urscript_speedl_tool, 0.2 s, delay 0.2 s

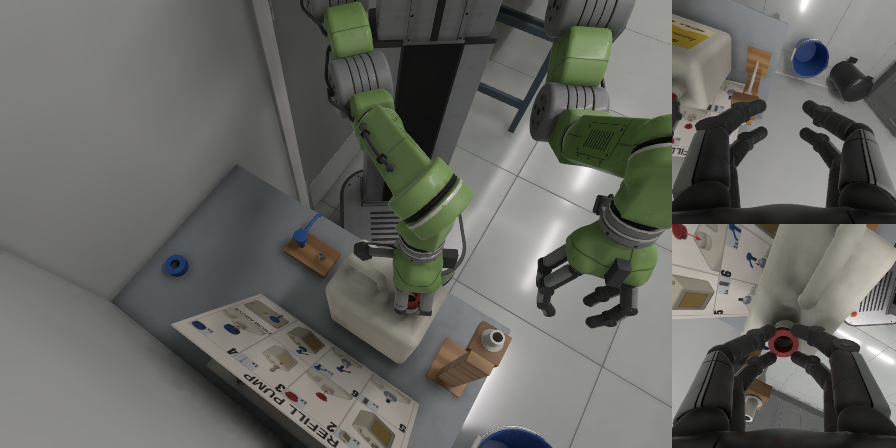R 97 668 190, 2 99 -16, 10 16 98, 15, tips 19 -16 146, 18 15 146, -18 16 146, -18 -17 146. L 312 592 150, -6 94 -33, 95 -5 -30, 40, tips 18 28 147, 18 -28 147, -18 -28 147, -18 28 147. Base. Camera 1657, -3 90 43, 100 4 0

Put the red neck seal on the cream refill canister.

speedl(in_tool([-0.001, -0.002, 0.002, -0.11, 0.07, -0.01]), a=5) # right
rq_move(254) # right
set_thumb([0.000, 0.000, 0.000]) # right
set_index([0.000, 0.000, 0.000]) # right
set_middle([0.000, 0.000, 0.000]) # right
set_ring([0.000, 0.000, 0.000]) # right
speedl(in_tool([-0.001, 0.002, 0.002, 0.00, 0.00, 0.00]), a=5) # left
rq_move(174) # left
set_thumb([0.000, 0.000, 0.000]) # left
set_index([0.000, 0.000, 0.000]) # left
set_middle([0.000, 0.000, 0.000]) # left
set_ring([0.000, 0.000, 0.000]) # left
set_base([0.000, 0.000, 0.00])
